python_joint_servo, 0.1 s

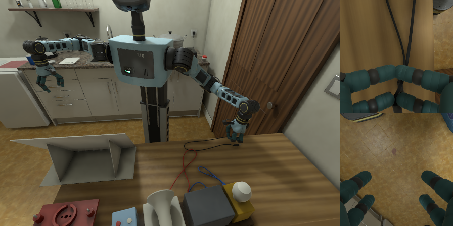R joints 95 126 -86 127 92 -98 14, 235 -500 261, 0 -1 -100, 98 -22 1, 64, tips 19 -40 131, 19 40 131, -19 40 131, -19 -39 131. L joints -44 27 60 106 57 -100 -21, 152 557 68, 3 -13 -99, -96 -27 0, 0, tips 19 4 110, 19 -7 111, -19 -10 108, -19 8 109. Torso joints 819. Base. Camera 815 388 697, -76 -22 -61, -29 96 2
right.servo_j([1.661, 2.195, -1.503, 2.211, 1.605, -1.712, 0.238])
right.gripper.move(0.064)
right.move_thumb(0.019, -0.040, 0.131)
right.move_index(0.019, 0.040, 0.131)
right.move_middle(-0.019, 0.040, 0.131)
right.move_ring(-0.019, -0.039, 0.131)
left.servo_j([-0.766, 0.470, 1.043, 1.858, 1.003, -1.742, -0.369])
left.gripper.move(0.000)
left.move_thumb(0.019, 0.004, 0.110)
left.move_index(0.019, -0.007, 0.111)
left.move_middle(-0.019, -0.010, 0.108)
left.move_ring(-0.019, 0.008, 0.109)
torso.move(0.819)
base.move(0.000, 0.000, 0.000)

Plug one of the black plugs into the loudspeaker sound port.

right.move_index(0.019, 0.040, 0.132)
right.move_middle(-0.019, 0.041, 0.131)
right.move_ring(-0.019, -0.040, 0.131)
left.servo_j([-0.715, 0.663, 0.973, 1.872, 1.080, -1.805, -0.362])
left.move_thumb(0.019, 0.000, 0.107)
left.move_index(0.019, 0.000, 0.106)
left.move_middle(-0.019, -0.006, 0.106)
left.move_ring(-0.019, 0.004, 0.106)
